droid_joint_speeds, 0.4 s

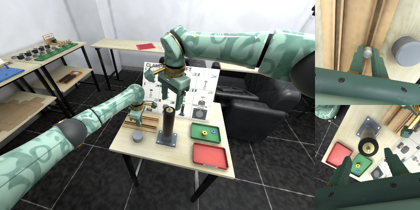R joints 112 1 -104 67 -102 101 -104, 527 23 1040, 0 0 -100, 69 72 0, 66. L joints 63 17 -55 58 86 -110 -27, 586 189 808, -1 1 -100, -100 5 1, 17. Torso joints 320. Base. Head 9 43. Camera 155 14 1361, 73 12 -68, 16 -99 0

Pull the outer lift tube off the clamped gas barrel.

[-0.11, -0.01, -0.03, 0.02, -0.04, -0.11, 0.08, 0.40, 0.00, 0.00, 0.00, 0.00, 0.00, 0.00, 0.00, 1.00, 0.000, 0.000, 0.000, 0.000, 0.00, 0.00]
